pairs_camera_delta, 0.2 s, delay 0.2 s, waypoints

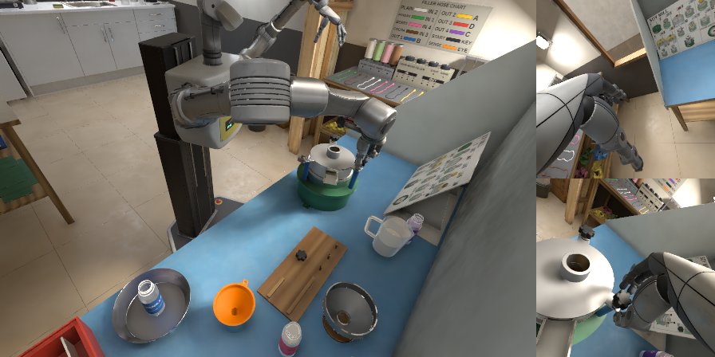R 306 -55 833, -6 76 65, 59 -50 64, 41, tips 14 22 134, 26 79 135, 7 79 135, -11 43 71. L 290 -662 1220, -7 76 65, -95 -25 19, 104, tips 9 10 133, 25 -112 135, 7 -113 135, -11 -113 131. Base. Camera 1464, 7 -76 -65

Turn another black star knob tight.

R: position x=-2 y=-1 z=+1 rotation rx=+2.8 ry=-35.1 rz=-29.4 grip=+1 thumb thumb_x=+0 thumb_y=+0 thumb_z=+0 index index_x=+0 index_y=+0 index_z=+0 middle middle_x=+1 middle_y=+0 middle_z=+0 ring ring_x=+0 ring_y=+0 ring_z=-1 | L: position x=+0 y=+0 z=+2 rotation rx=+0.0 ry=+0.0 rz=-0.1 | base forward=+0 left=+0 turn_left=+0.0
